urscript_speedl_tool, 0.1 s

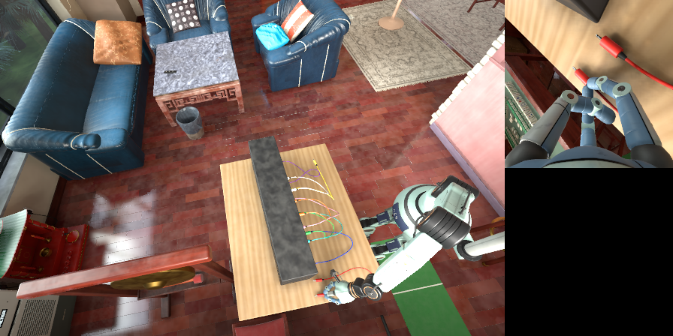R 230 1234 27, -59 80 -9, 79 60 13, 12, tips 0 28 101, 7 1 145, -7 2 145. Base. Camera 1254, -8 86 51, 100 9 0

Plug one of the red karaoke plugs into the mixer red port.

speedl(in_tool([0.000, 0.000, 0.000, 0.00, 0.00, 0.00]), a=5)
rq_move(222)
set_thumb([0.000, 0.000, 0.000])
set_index([0.000, 0.000, 0.000])
set_middle([0.000, 0.000, 0.000])
set_base([0.000, 0.000, 0.00])
